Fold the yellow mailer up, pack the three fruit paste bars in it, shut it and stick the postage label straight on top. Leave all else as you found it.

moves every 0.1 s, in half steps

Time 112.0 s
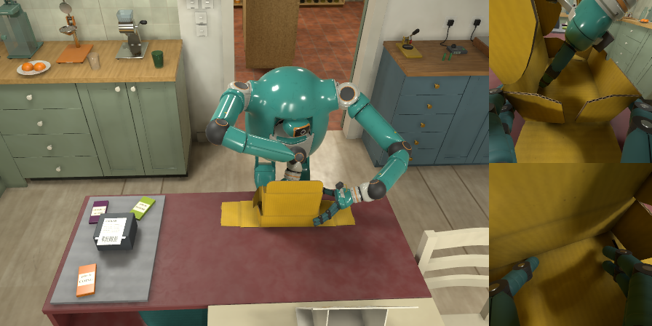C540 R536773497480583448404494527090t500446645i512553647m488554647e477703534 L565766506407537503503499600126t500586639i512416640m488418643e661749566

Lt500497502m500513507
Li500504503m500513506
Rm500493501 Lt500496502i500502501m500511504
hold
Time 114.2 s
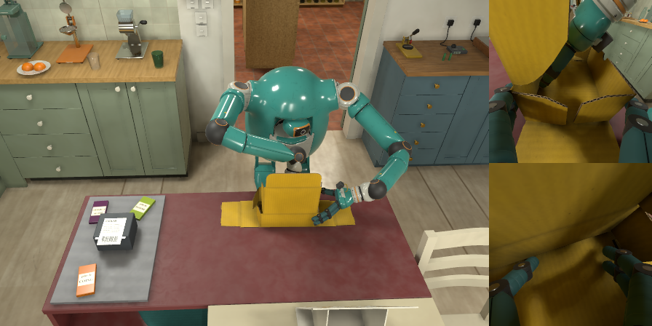C540 R536773497480583448404494527090t500446646i512553647m488554646e476703534 L565765506407537503503499600126t500583642i512421644m488420644e661749565

L493504498500494500500
L492502500500494500500
L490502498501494499500
Rm500490502
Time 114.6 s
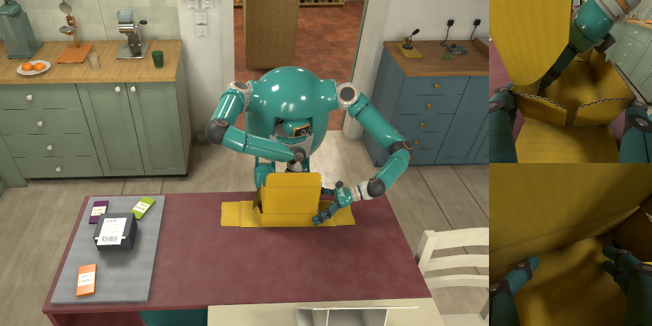C540 R536773497480583448404494527090t500446646i512553647m488554646e476703534 L565765506407537500499498600126t500583642i512421644m488420644e662749567

R497526500 L495502497
R497520500 L499504499
R497512500 L500504497500500500500e504494499
R497504500m500490501 L500502497
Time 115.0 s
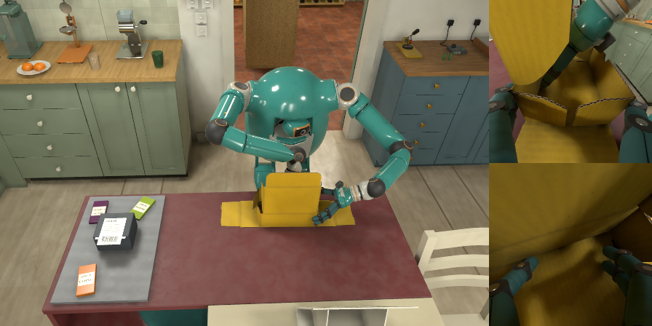C540 R536773497480583449404494527091t500445646i512553647m488552647e476703534 L565765506407537500499498600126t500582642i512422645m488420644e663749567

R500496500
R500496500t500501500
Rm500499500
Rm500507499
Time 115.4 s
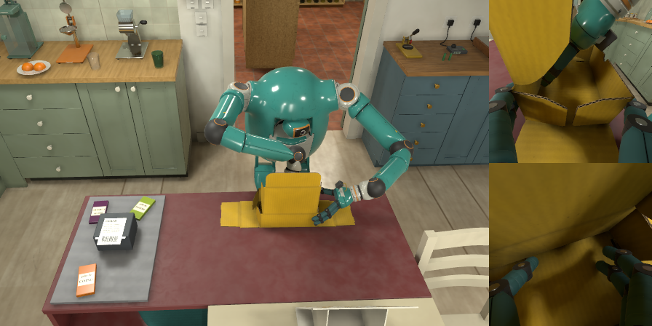C540 R536772497481584449404494527086t500445646i512553647m488545648e476702534 L565765506407537500499498600126t500582643i512422645m488420644e663748566

Rt500501500m500508499
hold
R500502500
Rm500502500 L501504501
L503506500
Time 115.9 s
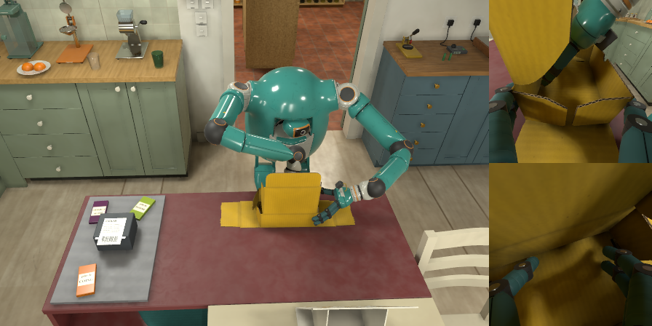C540 R536772497481584449404495527089t500446646i512553647m488552647e475702534 L565765506407537500499498600126t500581643i512422645m488420644e663748567

hold
L500504500
hold
hold
R503464521503498497500t500509500i500492500m500492500
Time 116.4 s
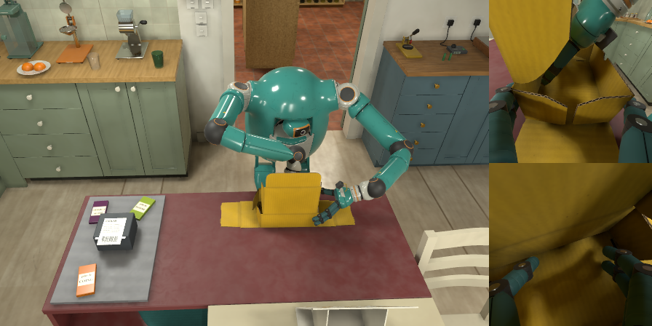C540 R536772497481584449404495527089t500446646i512553647m488553647e475702534 L565765506407537499499498600126t500581643i512423645m488420644e663748567

R503426543506494495500t500512495i500489496m500489496
R493404549510490491500t500511495i500489495m500489495
R479410546518488487500t500506495i500487487m500487487e440448532
R460416536519486483500t500506494i500488487m500488487e419452545
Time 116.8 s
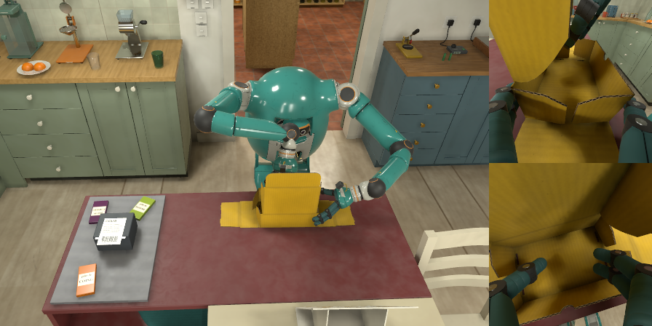C540 R534752507491589456402500519059t500459641i512536638m488536638e467692538 L565766506407537499499498600126t500581643i512423645m488420644e663748567

R440428526521484481500t500510489i500494492m500494492
R419452511522484483500t500509490i500497495m500497495
R401472497521486484500t500506497i500501500m500501500
R393496488519486486500t500504504i500495498m500495498
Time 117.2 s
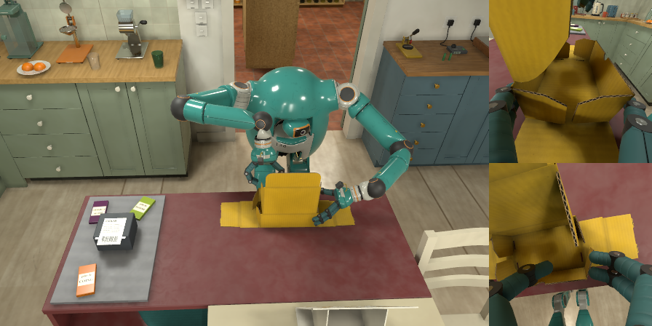C540 R516743510507595470401510509045t500469632i512531632m488531632e444689552 L565766506407537499499498600126t500581643i512423645m488420644e663748567

R395510487518486484500t500495503i500499499m500499499
R402532489518486484500t500499497
R406550487518486484500t500505493i500496498m500496498
R409560488519486486500t500502496i500501500m500501500e461520543
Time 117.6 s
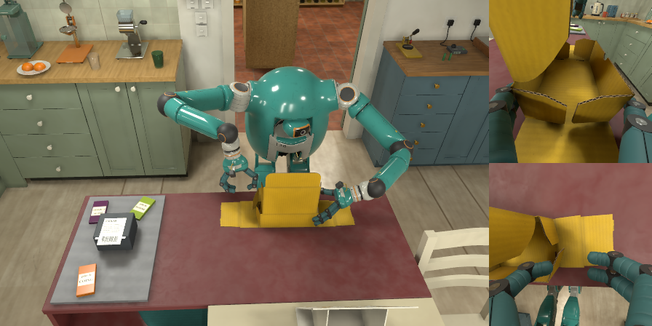C540 R498749508519597483402520502042t500469631i512529630m488529630e429694566 L565766506407537499499498600126t500581643i512423645m488420644e663748567

R414564488518486487500t500503498i500498499m500498499e474516531
R434576489516490497500t500498501i500502501m500502501
R454586490515496505500
R474574491511498509500
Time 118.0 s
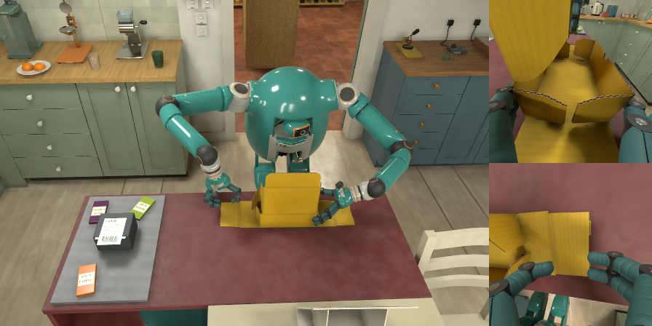C540 R483767506524597498403524499042t500470630i512529631m488529631e426699568 L565766506407537500499498600126t500581643i512423645m488420644e663748567

R485552495507500507500t500499500
R493524498502500506500i500501500
R497508500
hold
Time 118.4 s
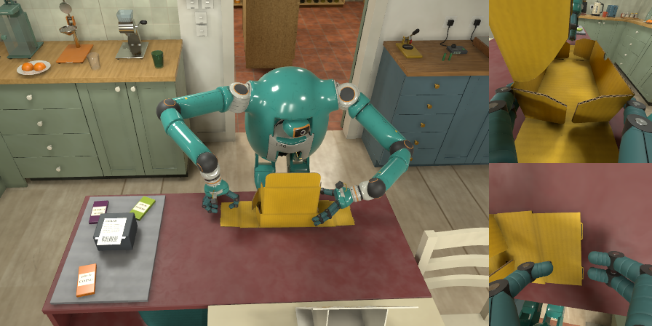C540 R481772505520598500402520499043t500469630i512530631m488529631e427701566 L565766506407537500499498600126t500581643i512423645m488420644e663748567

hold
hold
hold
R501498499
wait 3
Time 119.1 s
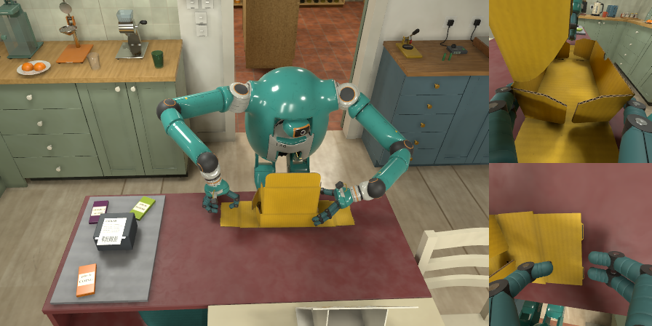C540 R481772505520598500402520499043t500469630i512530631m488529631e427701566 L565766506407537500499498600126t500581643i512423645m488420644e663748567

R504522499501500516500
R509542498501500528500
R511536498500498521500
R511518498
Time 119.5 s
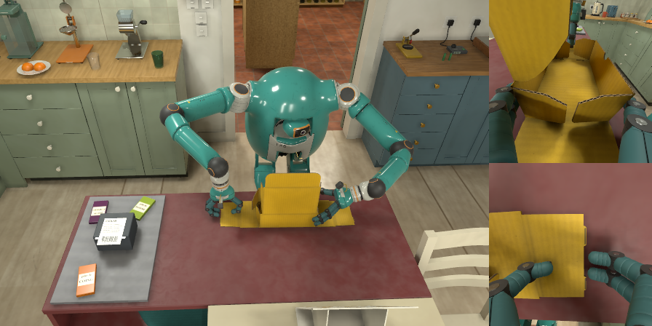C540 R483778505507600500400507498043t500469630i512530631m488529631e431703561 L565766506407537500499498600126t500581643i512423645m488420644e663748567

R511508501
R513504499
R514504501
R514502501500500497500
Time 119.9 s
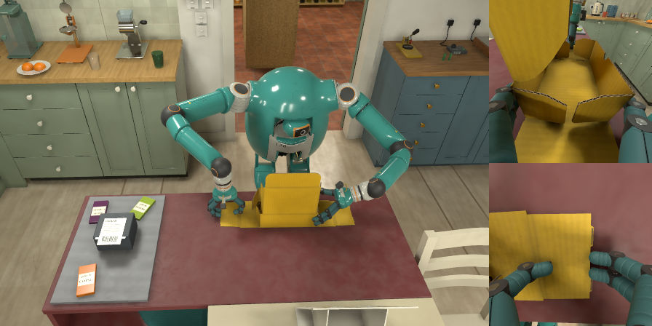C540 R485778505506600500400506498044t500469630i512531630m488531630e432704559 L565766506407537499499498600126t500581643i512423645m488420644e663748567

R511500501501500483500
R506496500502500469500i500498500
R500492500501500462500
R500488500499500460500i500497500m500497500
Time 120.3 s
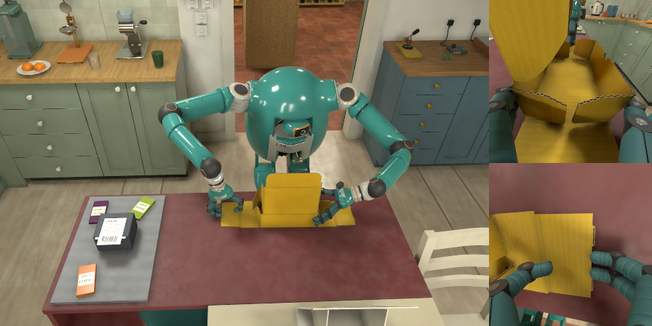C540 R485777505523597501403523498045t500469630i512532631m488532631e429704564 L565766506407537499499498600126t500581643i512422645m488420644e663748567

R500484500499500460500i500496500
R501476499499500460500m500496500
R506468498499500466500
R510464499499500472500i500495499m500495499
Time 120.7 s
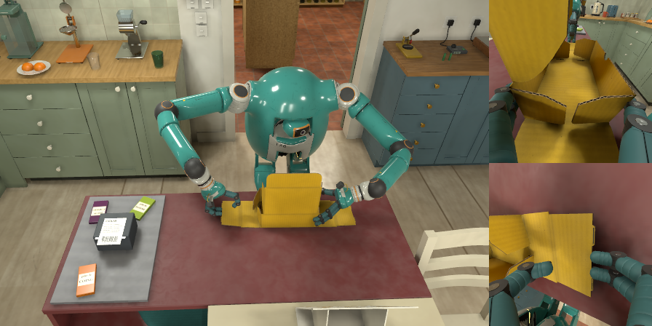C540 R486771505550587501413550499046t500469630i512532631m488533631e424706570 L566766505407537499499498600126t500581643i512422645m488420644e663748567

R518460500500500476500i500494499m500494499
R524460500500500482500e500488503
R520474501i500494499e500490503
R513490499500498494500m500495500
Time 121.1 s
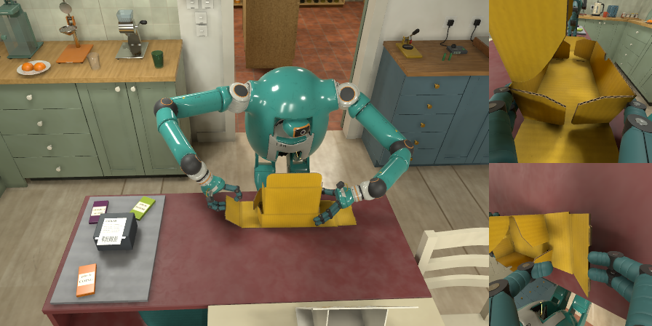C540 R488764505557582500418557499042t500469630i512529630m488529630e423704571 L566766505407537499498498600126t500581643i512421644m488420644e664748567

hold
hold
Ri500499500m500498501
Rm500499501
Rm500500501
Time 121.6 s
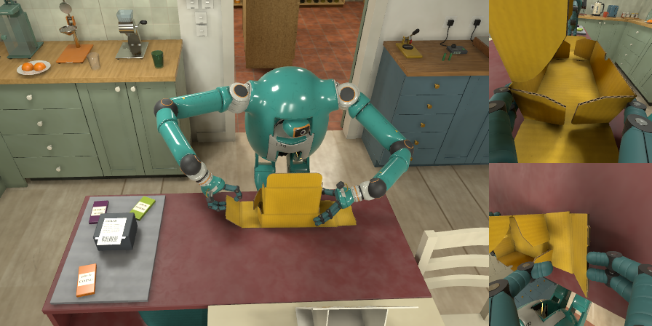C540 R488764505558582501418558499041t500469630i512528630m488528630e424704571 L566766505407537499498498600126t500581643i512421644m488420644e664748567

R510492499499500496500i500500501
R511480498500500494500i500501501
R514472498500500494500m500500502
R513470499499500493500i500502500m500501500
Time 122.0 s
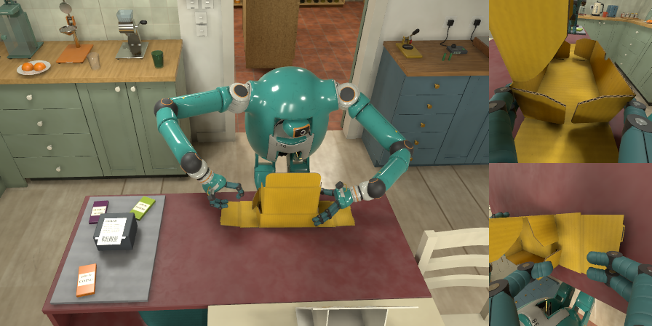C540 R491760504560580501420560499042t500469630i512528631m488528631e424703571 L565766506407537499499498600126t500581643i512422645m488420644e663748567

R518464500496500493500m500502500
R527458500492500491500
R540454499489500491500
R547456501488500489500
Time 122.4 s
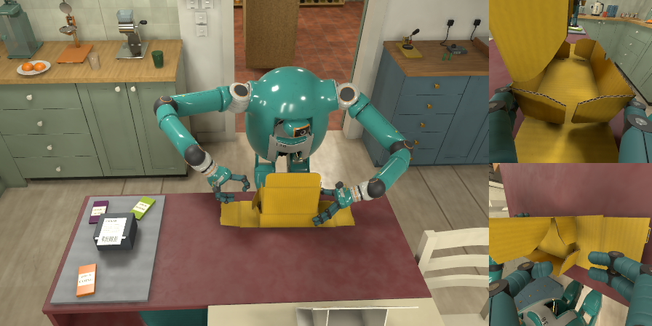C540 R498751504565576497424565495043t500469630i512530631m488530631e423702572 L565766506407537499499498600126t500581643i512422645m488420644e663748567

R551462500486498491500
R549472501486498491500
R540500502488498489500
R524530503491500490500
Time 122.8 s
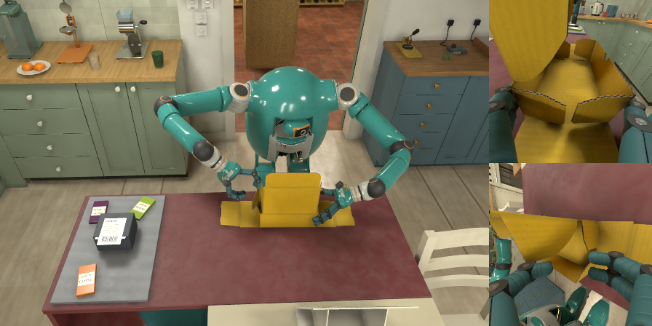C540 R507748505571570491429570488043t500469630i512530631m488530631e424702572 L565766506407537499499498600126t500581643i512422645m488420644e663748567

R517546501492500491500
R517546501494498490500e499516499
R520534501494498487500
R521520500492498485500
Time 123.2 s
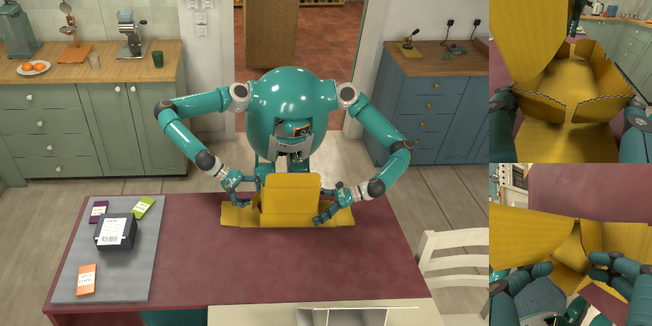C540 R511756505577563488436575483043t500469630i512530631m488530631e423705572 L565766505407537499499498600126t500581643i512422645m488420644e663748567

R516510499494498490500
hold
hold
R500500500
R497500500501500501500
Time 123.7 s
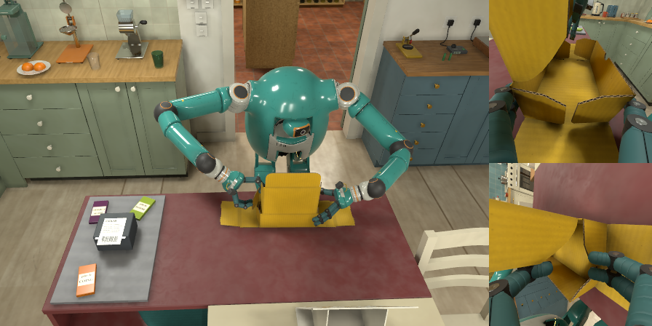C540 R513756505579560487438576481043t500469630i512530631m488530631e423707572 L565766506407537499499498600126t500581643i512422645m488420644e663748567

R479502503505502512500
R454504506508502525500
R440508505511504530500
R439510503512504532500
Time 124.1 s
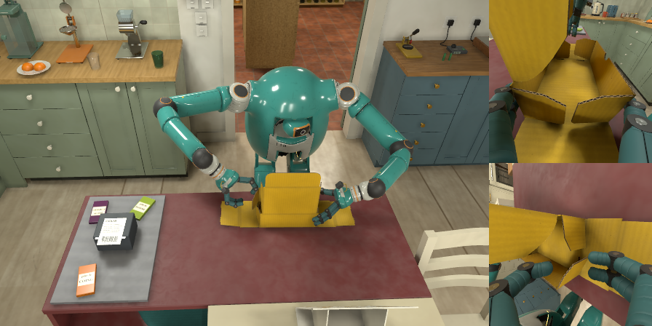C540 R503758506567574490425565487043t500469630i512530631m488530631e423704573 L565766506407537499499498600126t500581643i512422645m488420644e663748567

R445512501511504533500
R451516499511502533500
R453518499511502533500
R455522497511504533500
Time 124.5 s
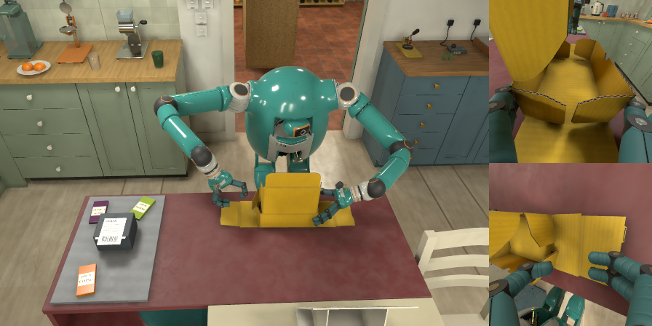C540 R491762506547588495412546493043t500469630i512530631m488530631e424701572 L565766506407537499499498600126t500581643i512422645m488420644e663748567

R456528496509504535500
R459538496509502535500
R469544498508500530500
R477544499506500524500
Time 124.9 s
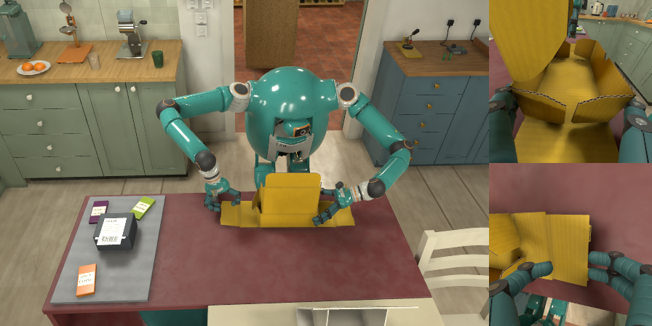C540 R483769505527596500404527496043t500469630i512530631m488530631e427702567 L565766506407537499499498600126t500581643i512422645m488420644e663748567

R489530499502500514500
hold
hold
hold
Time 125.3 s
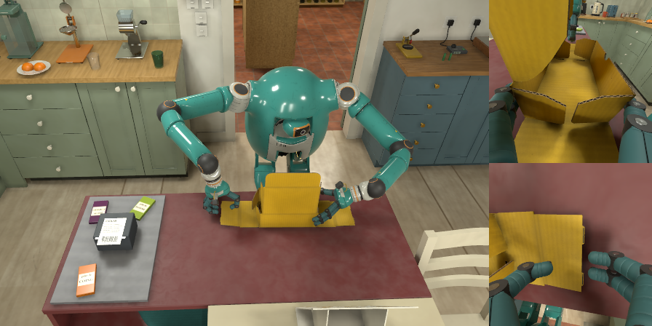C540 R482773505521598501402521497043t500469630i512530631m488530631e428703565 L565766506407537499499498600126t500581643i512422645m488420644e663748567

R506518500500504508500
R508534500501506516500e515504478
R511530501501504516500e517504477
R514514501499502511500e514500482
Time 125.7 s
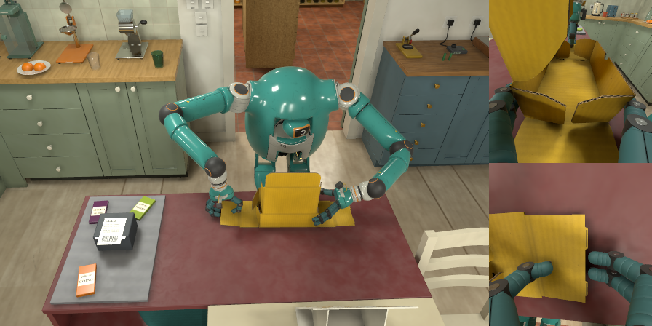C540 R483778505512599500401512500043t500469630i512530631m488530630e430703562 L565766506407537499499498600126t500581643i512422645m488420644e663748567

R514504501
R511504501501500499500
R508498500501498483500
R503494500500498470500
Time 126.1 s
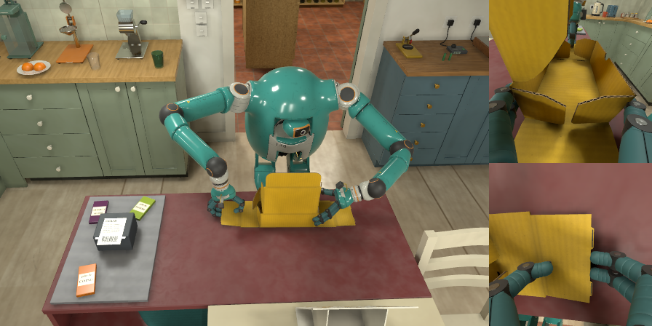C540 R485777505517598500402517499045t500469630i512531631m488532631e430703562 L565766506407537499499498600126t500581643i512422645m488420644e663748567

R500488500499500463500m500498500
R500484500499500460500i500498500
R499482499499500460500
R499482499498500462500i500497500m500497500
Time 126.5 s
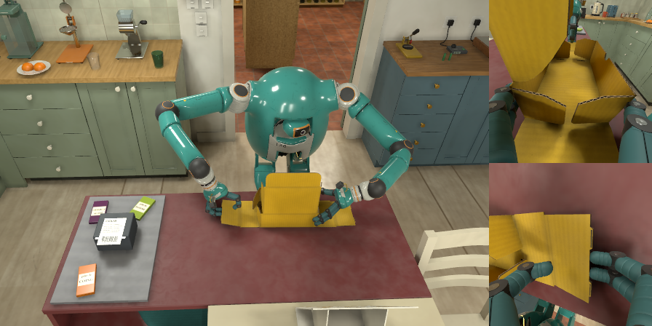C540 R486774505544590501410544500045t500469630i512531631m488531631e425705568 L565766506407537499499498600126t500581643i512422645m488420644e663748567

R500482500498500462500
R504482499499500463500m500497500
R507484499501500462500i500499500m500499500
R510486499501500465500i500501500m500501500
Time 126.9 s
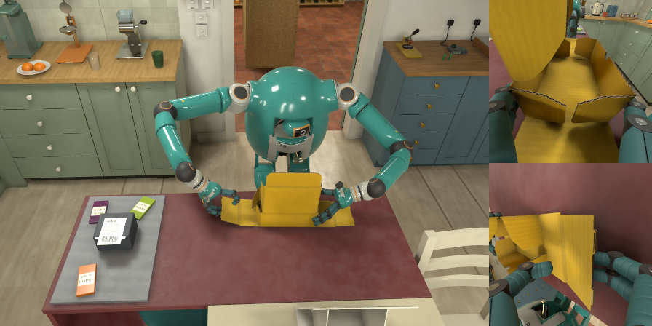C540 R487770505565576501424565500043t500469630i512529631m488529631e422708572 L565766506407537499499498600126t500581643i512422645m488420644e663748567

R507492499500500479500i500501500
hold
R501500501
hold
hold
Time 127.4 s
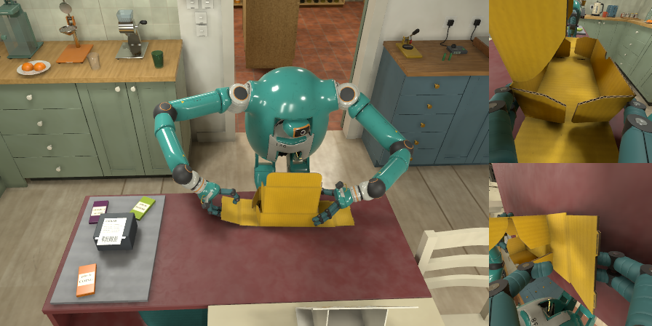C540 R488769505572570500430572500044t500469630i512530631m488530631e422709573 L565766506407537499499498600126t500581643i512422645m488420644e663748567

R500500500
Rt500506500i500495500m500495500
R497502500
Ri500495500m500495500
R496502501500500497500t500503500i500495500m500495500
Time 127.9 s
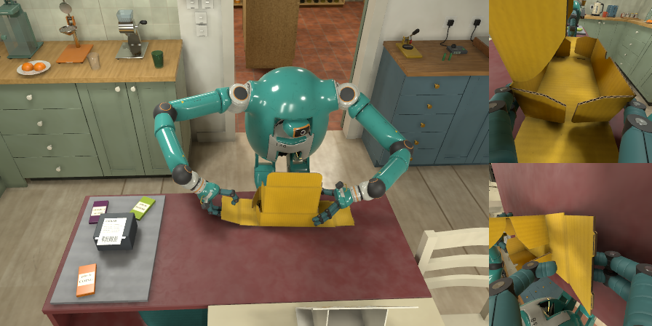C540 R488769505572570501430572500034t500475630i512526631m488525631e422709573 L565766506407537499499498600126t500581643i512422645m488420644e663748567

R496502501i500495500m500495500
R496502501t500502500i500495500m500495500
R497502500t500502500i500495500m500495500
R496502501t500503500i500495500m500495500
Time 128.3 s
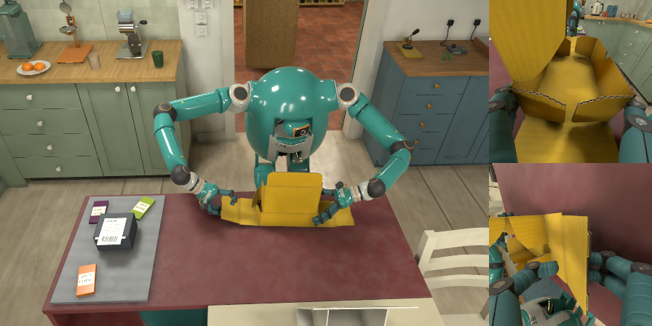C540 R487770505572569501431572500026t500477630i512520631m488520631e421710574 L565766506407537499499498600126t500581643i512422645m488420644e663748567

R496502501500498500500t500503500i500495500m500495500
R496502501t500504500i500495500m500495500
R497504500t500504500i500495500m500495500
R497504500t500504500i500494500m500495500
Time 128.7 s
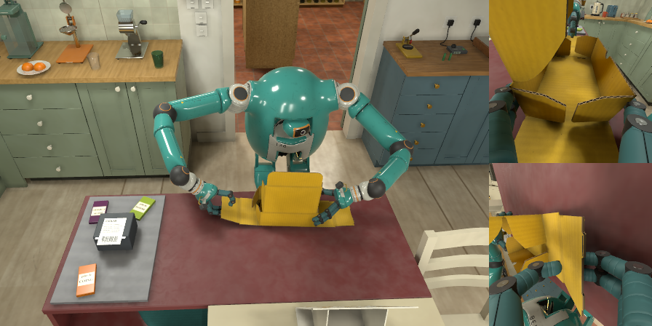C540 R486770506572569501431572499016t500481630i512515631m488514631e421710574 L565766506407537500499498600126t500581643i512422645m488420644e663748567

R497502500t500504500i500494500m500494500
R496502501t500504499i500494499m500494499
R496502501500500497500t500504499i500494499m500494499
Rt500504500i500494500m500495500
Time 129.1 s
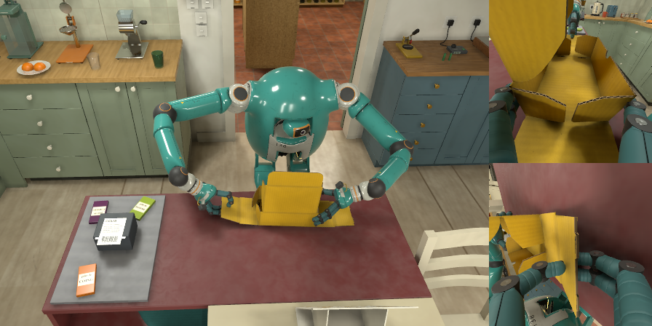C540 R485771506573568501432573499005t500486629i512508631m488508630e421710574 L565766506407537500499498600126t500581643i512422645m488420644e663748567

R500500500500500500500t500504500i500495500m500495500
Rt500504500
Rt500503498i500497498m500498498
Rt500509493i500492494m500493494
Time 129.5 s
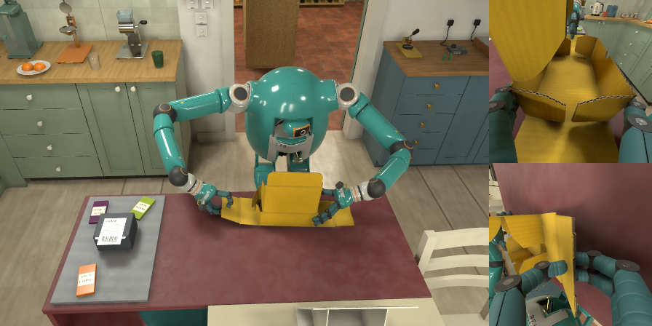C540 R485771506573568501432573499001t500488630i512506631m488506631e421710574 L565766506407537500499498600126t500581643i512422645m488420644e663748567

Rt500515488i500487490m500488491
Rt500517487i500486490m500487491
R500500500t500517488i500486492m500487493
Ri500487493
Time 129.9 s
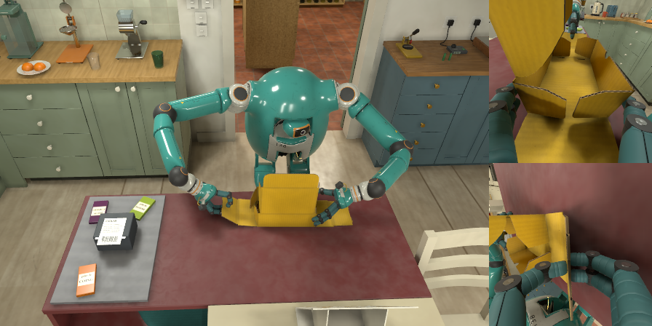C540 R486770506573568501432573499000t500489629i512504629m488504629e421710574 L565766506407537500499498600126t500581643i512423645m488420644e663748567

R500496500
R506484500500500503500
R511474501500500506500
R514470501500500508500
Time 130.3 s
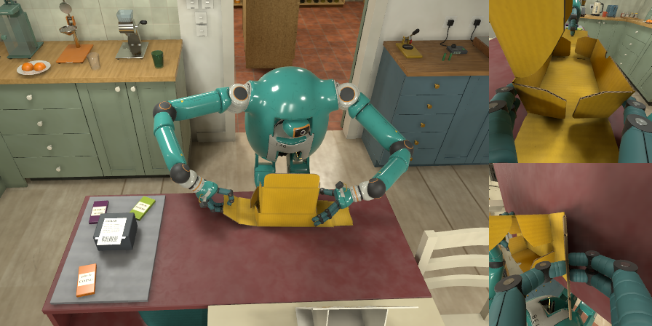C540 R487768506572569501431572499000t500489629i512504630m488504629e421709574 L565766506407537500499498600126t500581643i512423645m488420644e663748567

R517470501498500510500
R520468501497498511500
R524466500495498512500e506474495
R530466500495500512500
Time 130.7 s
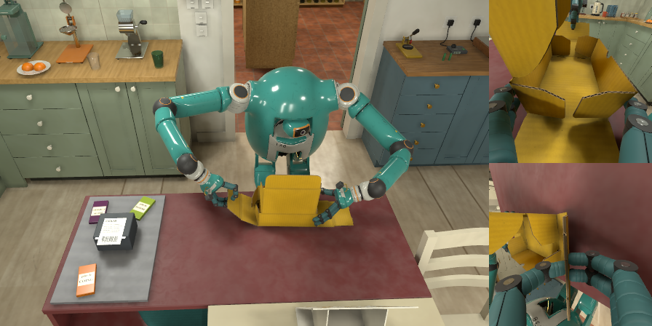C540 R490760506565576499424565497000t500489629i512504630m488504629e422704574 L565766506407537500499498600126t500582642i512421644m488420644e663748567

R537466502492500512500
R542468502489500512500
R547470501489500512500
R549474501491500511500
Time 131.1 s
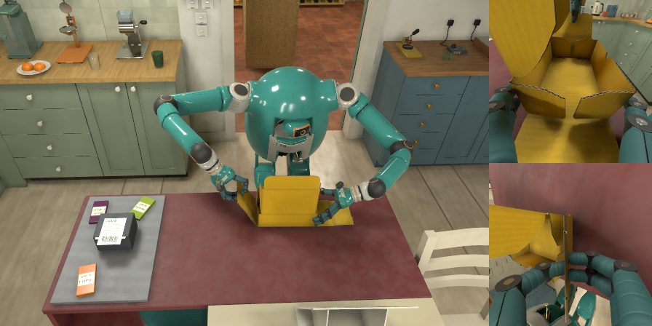C540 R499754506557582494418556494000t500489629i512504631m488504629e424700572 L565766506407537499499499600126t500582642i512421644m488420644e663748567

R548478503491500508500
R544484501491500505500
R534490499493500504500
R520496501t500517486i500486490m500489494
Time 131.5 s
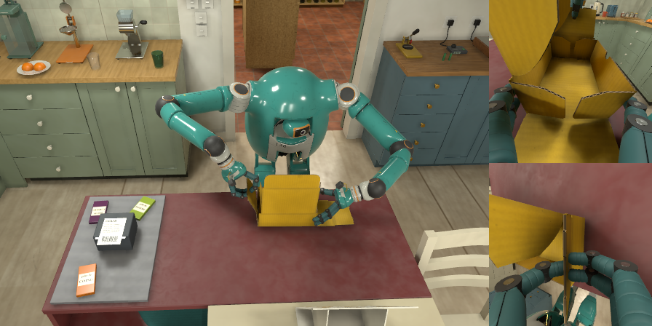C540 R506751506552585489415552492000t500489630i512505631m488504629e426699569 L565766506407537499499499600126t500582642i512421644m488420644e663748567

hold
hold
R506494498498500494500t500516488i500487491m500490495
R511490498495500488500t500508495i500494496m500495498
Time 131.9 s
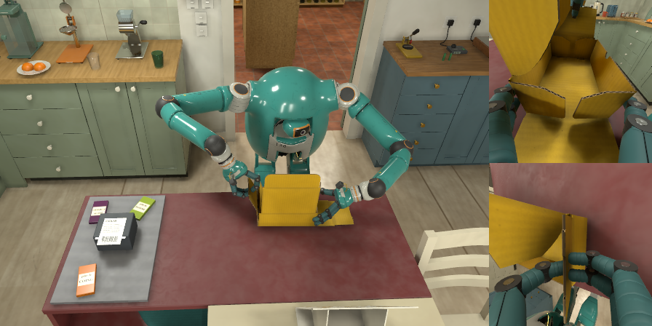C540 R507750506554583489416553492000t500489630i512505631m488504629e426699568 L565766505407537499499499600126t500582642i512421644m488420644e663748567

R517490498494500484500t500499500i500501500m500499500
R518492500493498483500t500498500i500501500m500501500
R518492500493496480500t500498499i500503500m500502500
R518492500494496476500t500499498i500504500m500504500
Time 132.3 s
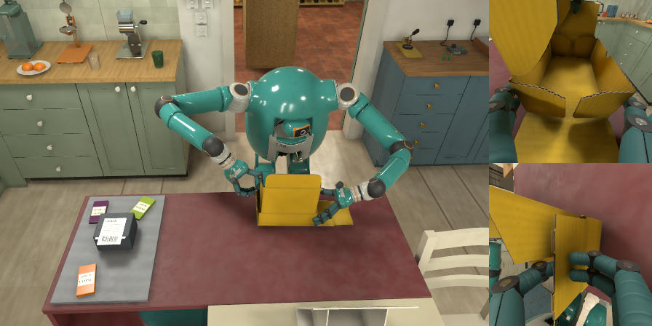C540 R512748506565575486424564488006t500484632i512507631m488506629e425700570 L565766506407537499499498600126t500582642i512421644m488420644e663748567

R523494501495494473500t500494497i500513499m500512500
R524496500492494470500t500485498i500520499m500521501
R523500501491494468500t500478499i500526498m500527501
R518502502491492468500t500486499i500515500m500525500
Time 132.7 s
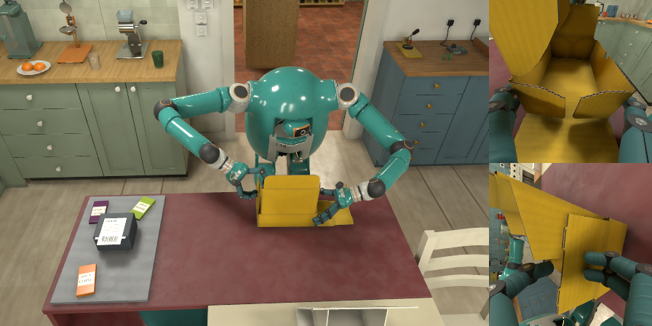C540 R517747506580558486441578481045t500467630i512529630m488528630e423705572 L565766506407537499499498600126t500582643i512421644m488420644e663748567

R518508502495492470500t500498499i500506500m500518499
R517510501499492472500t500504500i500499501m500511499e500536494
R517510504499492472500m500497501
R517508507500492473500i500498502m500491501
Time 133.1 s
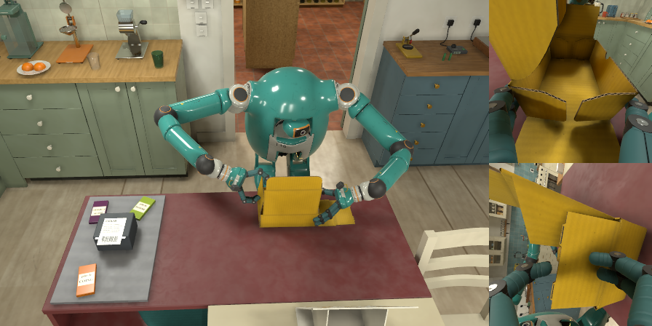C540 R519748506591540489459588476049t500468630i512530629m488539629e422712572 L566766506407537500499498600126t500583642i512421644m488420644e664748567

R514506506501494483500t500501500i500499503m500489502
Rm500490502
Ri500502503m500491502
Ri500503503m500491502 Li500508504
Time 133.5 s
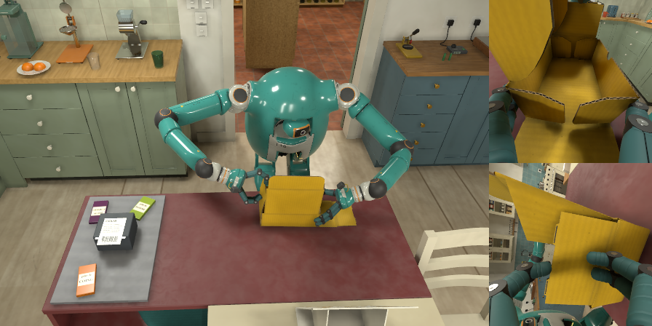C540 R520748507593536491463590475045t500468630i512528630m488533630e422716572 L566766505407537499498498600126t500583641i512419643m488420644e664748567

Rt500501500i500499500m500495500
Rt500505499i500496499m500494499
Rt500508498i500493498m500492499 Lt500495503
R511500503i500494498
